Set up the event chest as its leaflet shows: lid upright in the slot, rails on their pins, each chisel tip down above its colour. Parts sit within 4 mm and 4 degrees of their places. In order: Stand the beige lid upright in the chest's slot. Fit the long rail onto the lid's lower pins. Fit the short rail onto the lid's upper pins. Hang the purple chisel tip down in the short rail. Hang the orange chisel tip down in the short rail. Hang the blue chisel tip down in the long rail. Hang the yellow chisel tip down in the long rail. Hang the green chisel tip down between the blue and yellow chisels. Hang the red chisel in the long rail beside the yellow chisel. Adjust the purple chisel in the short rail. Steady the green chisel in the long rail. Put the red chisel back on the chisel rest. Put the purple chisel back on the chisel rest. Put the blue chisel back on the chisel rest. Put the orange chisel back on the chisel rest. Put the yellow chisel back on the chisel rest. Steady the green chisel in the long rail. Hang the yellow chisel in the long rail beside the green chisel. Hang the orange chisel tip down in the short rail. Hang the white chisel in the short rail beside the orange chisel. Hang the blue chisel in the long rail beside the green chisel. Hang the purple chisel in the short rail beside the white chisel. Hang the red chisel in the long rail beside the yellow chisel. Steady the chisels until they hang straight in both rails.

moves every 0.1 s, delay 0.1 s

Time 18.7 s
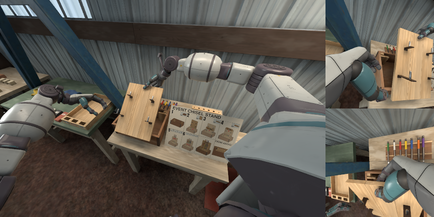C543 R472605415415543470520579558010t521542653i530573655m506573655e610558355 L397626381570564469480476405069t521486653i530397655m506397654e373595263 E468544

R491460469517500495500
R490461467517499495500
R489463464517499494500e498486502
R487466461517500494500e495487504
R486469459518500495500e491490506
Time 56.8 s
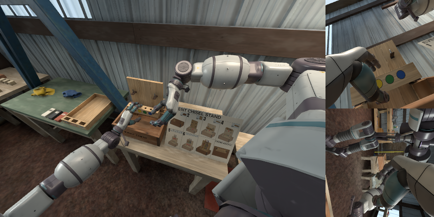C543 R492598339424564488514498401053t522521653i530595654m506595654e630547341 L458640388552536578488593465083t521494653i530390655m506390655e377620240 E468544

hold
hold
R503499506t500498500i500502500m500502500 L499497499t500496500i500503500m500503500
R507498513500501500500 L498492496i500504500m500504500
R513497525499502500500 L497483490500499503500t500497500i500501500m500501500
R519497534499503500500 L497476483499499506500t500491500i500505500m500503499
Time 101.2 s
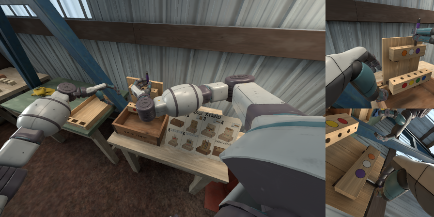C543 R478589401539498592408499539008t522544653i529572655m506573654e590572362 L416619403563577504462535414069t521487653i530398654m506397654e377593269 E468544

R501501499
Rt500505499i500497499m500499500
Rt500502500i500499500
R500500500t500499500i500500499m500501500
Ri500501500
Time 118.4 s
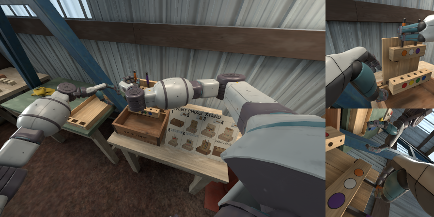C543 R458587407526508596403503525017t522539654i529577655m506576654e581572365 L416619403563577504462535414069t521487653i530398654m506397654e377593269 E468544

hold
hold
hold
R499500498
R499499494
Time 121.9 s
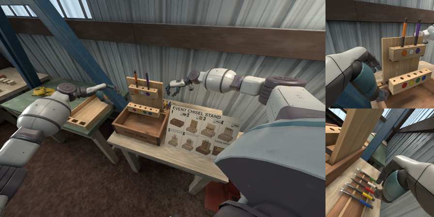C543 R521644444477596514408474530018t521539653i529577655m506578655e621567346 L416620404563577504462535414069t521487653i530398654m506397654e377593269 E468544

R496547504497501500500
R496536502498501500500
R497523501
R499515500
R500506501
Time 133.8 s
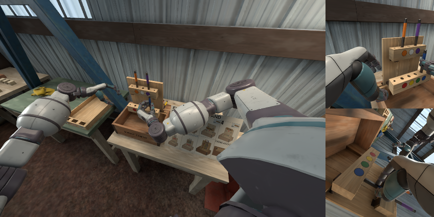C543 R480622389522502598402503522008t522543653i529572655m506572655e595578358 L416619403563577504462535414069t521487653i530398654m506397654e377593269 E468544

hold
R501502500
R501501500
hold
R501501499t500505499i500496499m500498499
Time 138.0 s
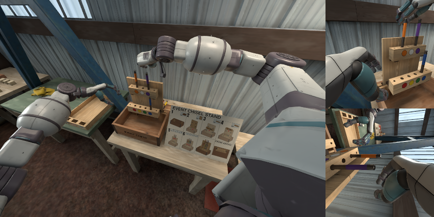C543 R481573425506562578401491514019t522538653i529577655m506577655e612548355 L416619403563577504462535414069t521487653i530398654m506397654e377593269 E468544

R536549529484497506500e523501484
R535550526484498506500
R534550524484499506500
R531553522483499506500
R529555521483499507500
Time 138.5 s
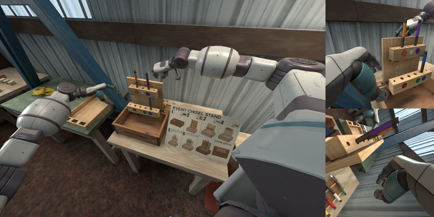C543 R499599438496582557402485515019t522538653i529577655m506577655e623549347 L416619403563577504462535414069t521487653i530398654m506397654e377593269 E468544

R526556519483500507500
R523559517484501507500
R518560515484502507500
R514562513484502507500e485523508
R509562511484503506500
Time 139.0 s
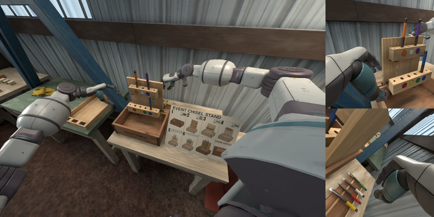C543 R510628446485594532405477521019t522538653i529577655m506577655e621557347 L416619403563577504462535414069t521487653i530398654m506397654e377593269 E468544

R505563510485503506500
R501560507488504505500
R500557505490503504500
R498547503493502503500e479526504
R497537502496502502500
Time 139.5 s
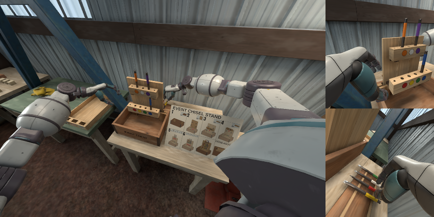C543 R512659449477597511409474531019t522538653i529577655m506577655e610573351 L416619403563577504462535414069t521487653i530398654m506397654e377593269 E468544

R497524502
R498515500
R499506500
R500502500
hold
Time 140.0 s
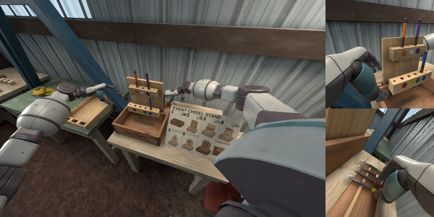C543 R511668449476597509409474533019t522538653i529577655m506577655e605580352 L416619403563577504462535414069t521487653i530398654m506397654e377593269 E468544

hold
R499503498
R498505497
R498509496
R497510496
R497511497
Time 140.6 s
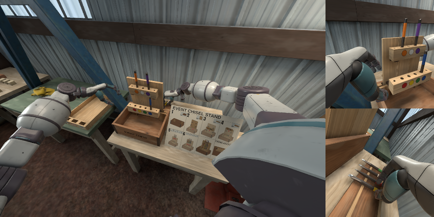C543 R510670448476597509409474533019t522538653i529577655m506577655e604581352 L416619403563577504462535414069t521487653i530398654m506397654e377593269 E468544

R497510499
R498508501
R498506501
hold
R500501500
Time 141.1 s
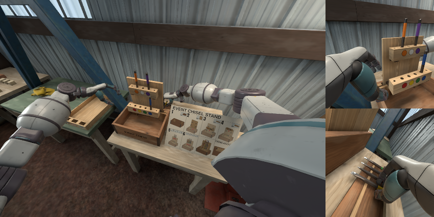C543 R509675448476597509409474533019t522538653i529577655m506577655e602584352 L416619403563577504462535414069t521487653i530398654m506397654e377593269 E468544

hold
Rt500503500i500495500m500496500
Rt500505500i500494500m500494500
Ri500493500m500494500
Rt499505500i500498500m500494500
Rt500504499i500497499m500499499
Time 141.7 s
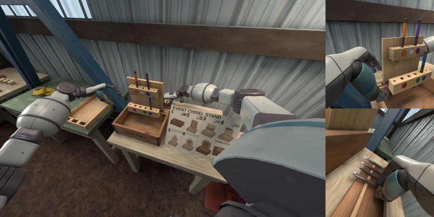C543 R509675448476597509409474533010t522541654i529572655m506572655e602584352 L416619403563577504462535414069t521487653i530398654m506397654e377593269 E468544

Rt501510497i500493497m500498498
Rt501516494i500489496m500496497
Ri500489496
Rt501516495i500488496m501494498
hold
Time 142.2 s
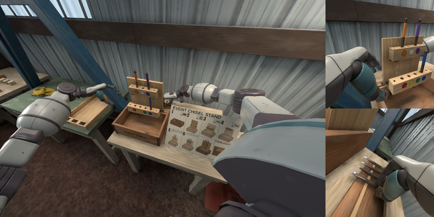C543 R509675448476597509409474533007t522544653i530571655m505572654e602584352 L416619403563577504462535414069t521487653i530398654m506397654e377593269 E468544

hold
R501496500t501513496i499490497
R501491500t501512497i499492497m500495498
R501481500t501510497m500496498e507486502
R501471499501499499500t501509497i500493497e511479501
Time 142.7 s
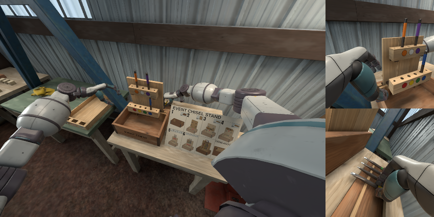C543 R509673448476597509409474533008t522543653i530570655m506571655e603584352 L416619403563577504462535414069t521487653i530398654m506397654e377593269 E468544

R501458498503499499500i500494498e517473500
R501449498505500498500t501509498m500497499e521469498
R499442498507500497500i500495499e522465498
R497437498508500497500t501508498e520463497
R494436498509499497500e517465497
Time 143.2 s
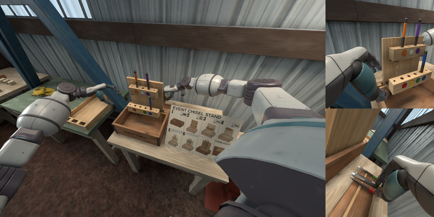C543 R509649447479596517408475531008t522543653i530571655m506571655e614566351 L416619403563577504462535414069t521487653i530398654m506397654e377593269 E468544

R490435499509499496500
R486437499509500496500i499495498
R483437499510500496500
R480438499510500496500
R476440498510500496500e496480504
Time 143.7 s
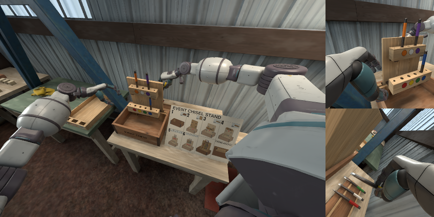C543 R504620447485594532407476527008t522542653i530571655m506571655e618554350 L416619403563577504462535414069t521487653i530398654m506397654e377593269 E468544

R472442498511500496500e492481507
R469442497512500496500
R466447495512501495500
R464446495513501496500
R461447493514501496500
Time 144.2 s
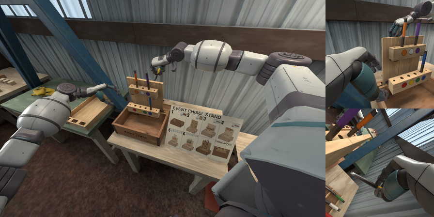C543 R491591447493587549405479523008t522542653i530571655m506571655e614546354 L416620403563577504462535414069t521487653i530398654m506397654e377593269 E468544

R460451489514501495500e475487514
R457454485515501495500e471486515
R456457481516501494500
R456463474517502494500
R457469467519502494500
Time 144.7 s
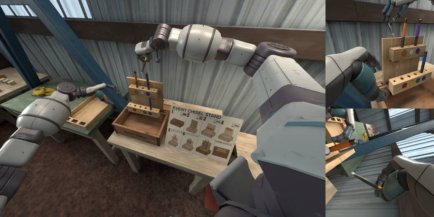C543 R470566443501572570404482520008t522543653i530571655m506571655e600540361 L416619403563577504462535414069t521487653i530398654m506397654e377593269 E468544

R460478459520502494500e468497512
R465488453520502493500e468499511
R472501447520502494500e470504509
R478514443519502494500e472511509
R487525443518502494500e475516507
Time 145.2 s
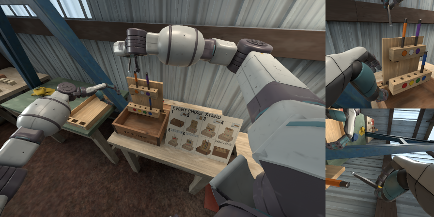C543 R451556423510544589403487518008t522543653i530571655m506571655e585540367 L416619404563577504462535414069t521487653i530398654m506397654e377593269 E468544

R494532445516502494500e477520506
R502539449514502495500e482523504
R506545453513501496500e484527502
R511550460511501496500e489530500
R514552468510501496500e493531498
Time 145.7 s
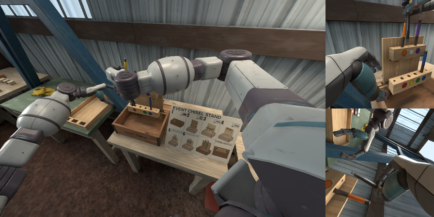C543 R449571396515517597402490517008t522543653i530571655m506571655e575550370 L416620403563577504462535414069t521487653i530398654m506397654e377593269 E468544

R516554480508500496500e501530496
R517553492506499496500e508526494
R516547506504499497500e513520494
R515540515e515514494
R512532519501499499500e514509494
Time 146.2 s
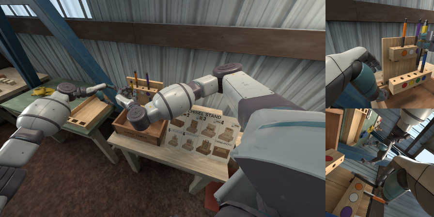C543 R456595387515504599401494515008t522543653i530571655m506571655e577563368 L416619403563577504462535414069t521487653i530398654m506397654e377593269 E468544

R509522518e512504495
R506513515
R503509509
R501504504
hold
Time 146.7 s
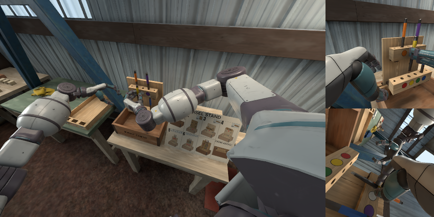C543 R461606395514503599401494514008t522543653i530571655m506571655e582566366 L416619403563577504462535414069t521487653i530398654m506397654e377593269 E468544

hold
R500500500
hold
R500501500500500499500
R499502500500501498500
R498504499500501496500
R498506499500500495500
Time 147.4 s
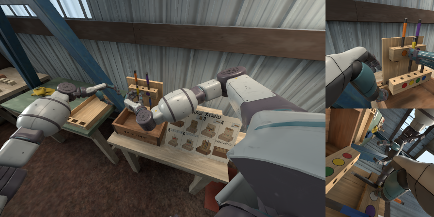C543 R461607396515502599401496515008t522543653i530571655m506571655e582566366 L416619403563577504462535414069t521487653i530398654m506397654e377593269 E468544

R498505499500500495500
R499504500500500496500
hold
hold
hold
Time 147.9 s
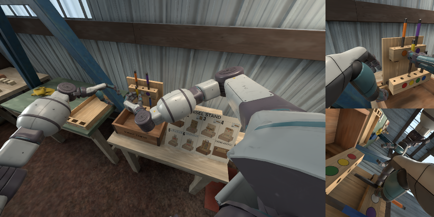C543 R460609395515501599401503515008t522543653i530571655m506571655e580566366 L416619403563577504462535414069t521487653i530398654m506397654e377593269 E468544

Rt499507498
R500501500
R500502500
R500503500
R501503500500500501500
R501503500
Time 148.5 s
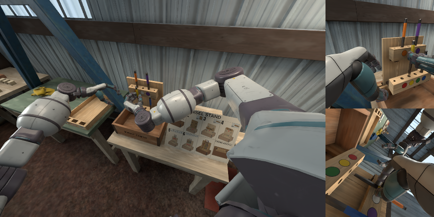C543 R460610395515502599401503515008t522543653i530571655m506571655e580567366 L416619403563577504462535414069t521487653i530398654m506397654e377593269 E468544

R500503500
R499504500
R500506500
R500506500
R500506500e497500501
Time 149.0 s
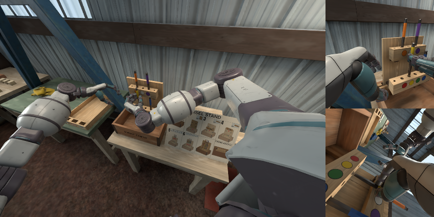C543 R460613396515502599401502515008t522543653i530571655m506571655e580568366 L416619403563577504462535414069t521487653i530398654m506397654e377593269 E468544

R500506500
R500506500
R500505500
R500505500
R501506500
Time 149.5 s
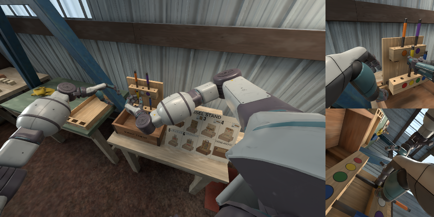C543 R460615396515502599401502515008t522543653i530571655m506571655e579569366 L416619403563577504462535414069t521487653i530398654m506397654e377593269 E468544

R500507500
R500506500
R500506500
R500506500
R500506500
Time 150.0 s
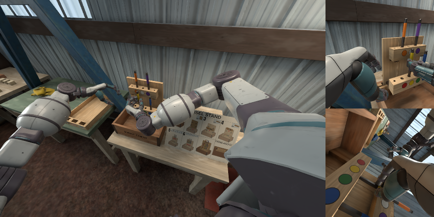C543 R460619396515502599401502515008t522543653i530571655m506571655e579571366 L416619403563577504462535414069t521487653i530398654m506397654e377593269 E468544

R500505500
R500505500499500499500
R500506500
R500505500500500500500
hold
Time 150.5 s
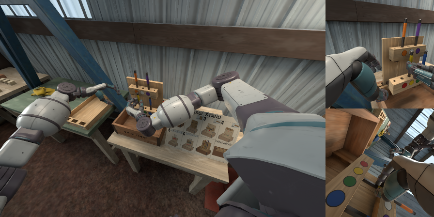C543 R460622396515502599401503515008t522543653i530571655m506571655e578572365 L416619403563577504462535414069t521487653i530398654m506397654e377593269 E468544

hold
hold
R500500500
hold
R500501499501500501500
R500501499502501501500e496500501
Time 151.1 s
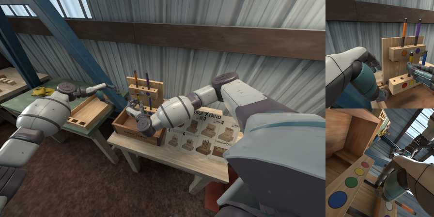C543 R460622396515502599401502515008t522543653i530571655m506571655e578573365 L416619403563577504462535414069t521487653i530398654m506397654e377593269 E468544

R500502498
R500500499502500500500
hold
R501501500t500505499i500496499m500498499
R500500500t500502500i500499500m500499500
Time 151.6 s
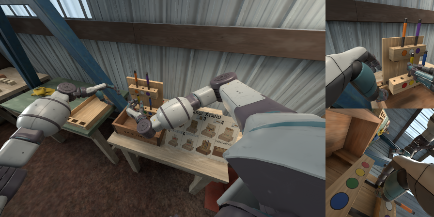C543 R460623395515499599401501515008t522543653i530571655m506571655e577573365 L416619403563577504462535414069t521487653i530398654m506397654e377593269 E468544

Rt500499500i500501500m500501500
hold
Ri500501500m500501500
Rt500499500i500501500m500501500
Rt500497500i500503500m500503500
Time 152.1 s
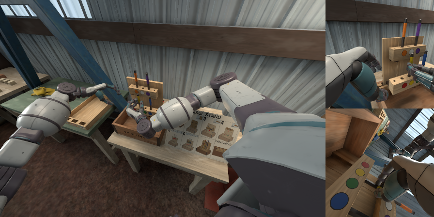C543 R460623395515499599401501515011t522541653i530573655m506572655e577573365 L416619403563577504462535414069t521487653i530398654m506397654e377593269 E468544

Rt500494500i500508500m500507500
Rm500507500
Rt500498500
hold
hold
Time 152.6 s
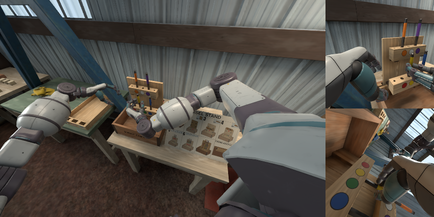C543 R460623395515499599401501515024t522536653i530581655m506580655e577573365 L416619403563577504462535414069t521487653i530398654m506397654e377593269 E468544

Ri500499499
R500500497
R499500494t499500500
R498500488
R497498483499500501500t500503499i500499500m500497499
R496493479498500502500i500499500m500498499
R495486478496501502500t500506499i500498500m500498499e493498502
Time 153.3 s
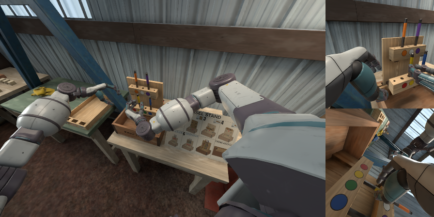C543 R460623391515500599401501515023t521536653i530579654m506580655e576575365 L416619403563577504462535414069t521487653i530398654m506397654e377593269 E468544

R495474483494501503500t500501500m500499500e496490504
R494462489492500504500t500501500e500482504
R494450498491500504500t500498500e506475505
R495442505491500504500t500501500i500499500e508469505
R497438512491500504500t500504499i500497499m500499499e512466504
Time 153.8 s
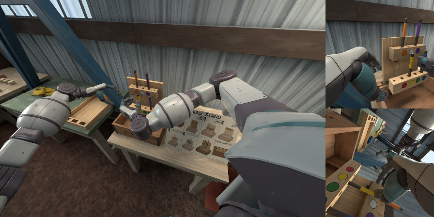C543 R457608384515512598401497516017t522540653i530577654m506578654e575569367 L416619403563577504462535414069t521487653i530398654m506397654e377593269 E468544

R498438516491500504500t500506499i500496499m500498499e514464502
R499437520490500504500t500498501i500501501m500500501e516463500
R502438523490500504500m500501501e519464498
R506444527489500504500e523467496
R510449531488499505500e527471493
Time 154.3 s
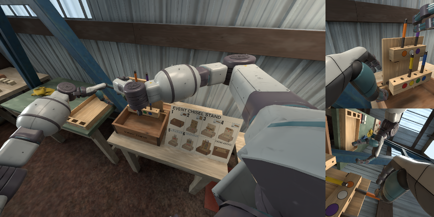C543 R456578392514529595402493517016t522541653i530577655m506577655e583551368 L416619403563577504462535414069t521487653i530398654m506397654e377593269 E468544

R515458535486499505500e532476490
R521472536485499506500e535484487
R527489538484499506500e538492484
R531503540483498506500e539498482
R534518540483498506500e538503481
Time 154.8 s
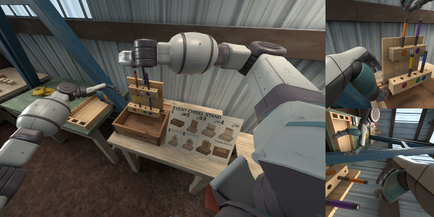C543 R464561409509552585402488518018t522539653i530577655m506578655e598540362 L416619403563577504462535414069t521487653i530398654m506397654e377593269 E468544

R535530539484499506500e534507482
R535539536485499506500e532509482
R534543533485498506500
R532546530486498505500
R531548529486499505500
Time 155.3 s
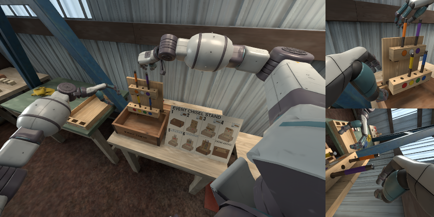C543 R481577426501574567403483519018t522539653i530577655m506578655e615543353 L416619403563577504462535414069t521487653i530398654m506397654e377593269 E468544

R529550528486499505500
R527552527486499505500
R524553526487499505500e502507498
R522554524487499505500
R520555522487500505500
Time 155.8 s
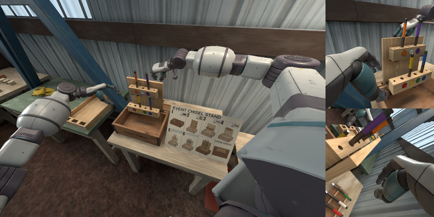C543 R495603439492588547405479522018t522539653i530577655m506578655e619548350 L416619403563577504462535414069t521487653i530398654m506397654e377593269 E468544

R517559520486500505500
R514560518487500505500
R510560517487500506500
R507562514488501506500e479532508
R503562511488501505500e475534508
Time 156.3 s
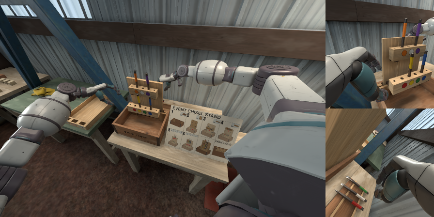C543 R503632449483595526407476527018t522539653i530577655m506578655e613559353 L416620404563577504462535414069t521487653i530398654m506397654e377593269 E468544

R499558508490501504500e474535507
R497554506492501503500e474535505
R497546504495501502500e478530503
R497536503497500502500e482523502
R498523501499500501500e488514501
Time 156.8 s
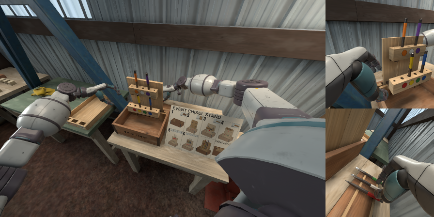C543 R503661452476597510409475532018t522539653i530577655m506578655e601576356 L416619403563577504462535414069t521487653i530398654m506397654e377593269 E468544

R498515500e493508500
R499505500e497503500
Re499502500
hold
hold
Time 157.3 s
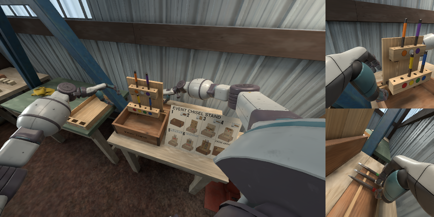C543 R502668452476597509409474533018t522539653i530577655m506578655e597581356 L416619403563577504462535414069t521487653i530398654m506397654e377593269 E468544

hold
R495496502500501499500
R488491504499501498500
R477484508499501498500
R470481511499501497500
R464481512499501497500
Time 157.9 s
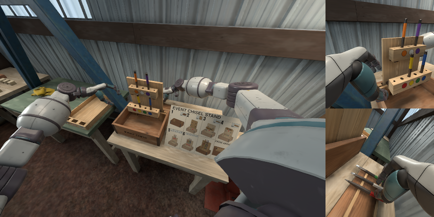C543 R498665454477597508409476534018t522539653i530577655m506578655e594579358 L416619403563577504462535414069t521487653i530398654m506397654e377593269 E468544

R464484513499501497500
R470495510
R478506507500500498500e474500508
R488516504
R494517503
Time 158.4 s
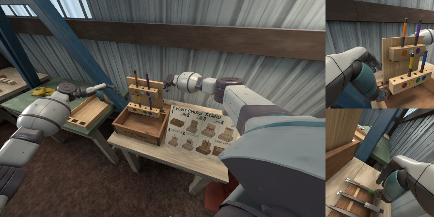C543 R483661459482598506408481535018t522539653i530577655m506578655e579576364 L416620403563577504462535414069t521487653i530398654m506397654e377593269 E468544

R498517501
R499512500
R499506500
hold
hold
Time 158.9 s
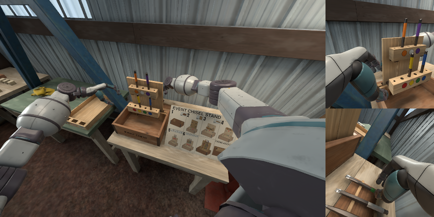C543 R481667460482598507408481535018t522539653i530577655m506578655e574580364 L416619403563577504462535414069t521487653i530398654m506397654e377593269 E468544

hold
R500503499
R499506497
R498510496500499499500
R498512496
R498512497500499500500
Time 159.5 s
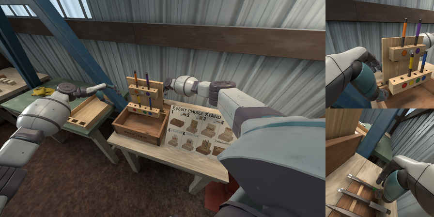C543 R480669459482598507408481535018t522539653i530577655m506578655e574581364 L416619403563577504462535414069t521487653i530398654m506397654e377593269 E468544

R498512498
R498509500
R498506500
R500503501
R500501500
